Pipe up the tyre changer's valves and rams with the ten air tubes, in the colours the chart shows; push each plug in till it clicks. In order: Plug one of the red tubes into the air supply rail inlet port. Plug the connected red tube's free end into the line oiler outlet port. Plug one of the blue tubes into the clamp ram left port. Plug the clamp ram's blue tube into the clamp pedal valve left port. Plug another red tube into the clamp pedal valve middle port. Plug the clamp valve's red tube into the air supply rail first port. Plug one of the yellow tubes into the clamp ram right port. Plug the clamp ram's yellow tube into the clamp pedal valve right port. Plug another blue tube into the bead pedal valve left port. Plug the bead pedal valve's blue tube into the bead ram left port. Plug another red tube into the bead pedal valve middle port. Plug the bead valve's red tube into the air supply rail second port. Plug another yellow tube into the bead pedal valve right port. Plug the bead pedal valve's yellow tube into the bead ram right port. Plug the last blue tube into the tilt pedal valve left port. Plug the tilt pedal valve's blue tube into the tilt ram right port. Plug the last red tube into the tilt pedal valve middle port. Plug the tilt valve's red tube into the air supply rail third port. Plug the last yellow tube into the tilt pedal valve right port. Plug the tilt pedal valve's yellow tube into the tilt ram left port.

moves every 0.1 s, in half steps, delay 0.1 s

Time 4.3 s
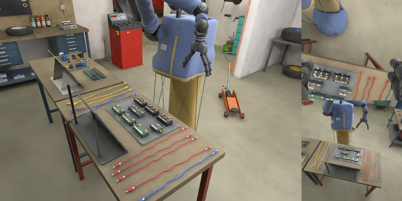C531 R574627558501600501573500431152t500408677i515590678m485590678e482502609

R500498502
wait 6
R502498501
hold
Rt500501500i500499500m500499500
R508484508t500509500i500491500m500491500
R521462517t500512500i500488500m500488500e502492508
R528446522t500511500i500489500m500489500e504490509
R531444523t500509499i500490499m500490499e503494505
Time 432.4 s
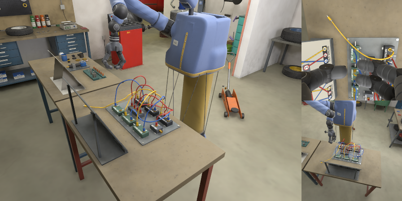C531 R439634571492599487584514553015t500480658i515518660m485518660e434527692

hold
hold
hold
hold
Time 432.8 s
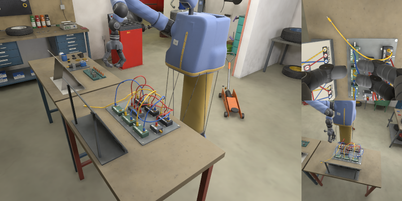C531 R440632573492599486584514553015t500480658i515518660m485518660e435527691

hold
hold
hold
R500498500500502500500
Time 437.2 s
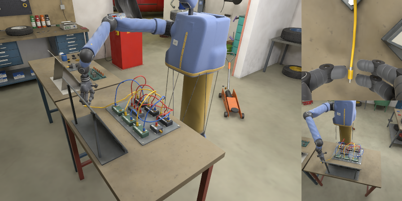C531 R390703573500600500475500403015t500480658i515518660m485518660e423580673

R504532499500504500500
R504524499
hold
R502500501
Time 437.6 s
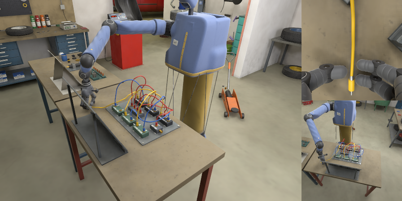C531 R390711573500600500471500404015t500480658i515518660m485518660e422586672

hold
hold
Rt500504500i500496500m500496500
R502498500i500495500m500495500
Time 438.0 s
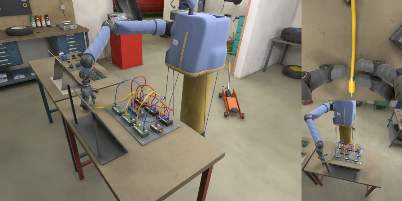C531 R390711574500600500471500404015t500480658i515518660m485518660e422586672

Rt500504500
Rt500504500i500495500m500495500
R504498499i500495500m500495500
Rt500503500i500495500m500495500
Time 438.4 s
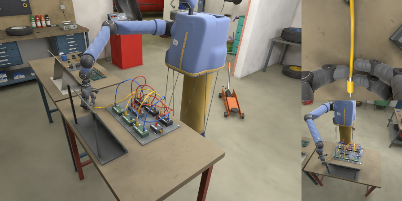C531 R390711574500600500471500404004t500485658i515513660m485512660e422586672

Rt500504500i500495500m500501500
Ri500495500m500501500
Rt500500499i500494500
Rt500499499i500494499
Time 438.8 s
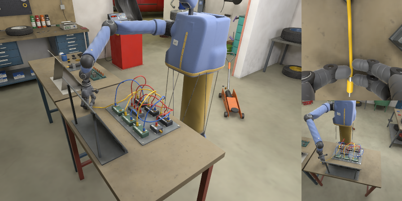C531 R390711573500600500471500404001t500487659i515510661m485512661e422586672

Rt500501499i500497499
Rt500510495i500494495m500493496
Rt500517490i500489492m500487493
Rt500521486i500484489m500483490
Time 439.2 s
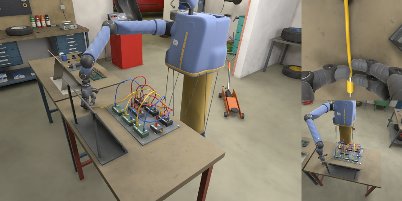C531 R390711573500600500471500404000t500487659i515507660m485511660e422586672

Rt500517489i500486492m500487493
Rt500515490i500487492m500490494
R502496501t500512492i500489494m500493496
Rt500514491i500487493m500492495
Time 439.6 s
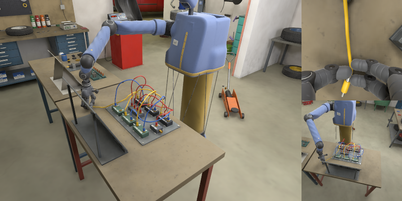C531 R390711573500600500471500404000t500489658i515507660m485507658e422586672

Rt500513492i500488494m500493496
R504494499t500509495i500491496m500495498
R504490499
R502482500t500510494m500495497
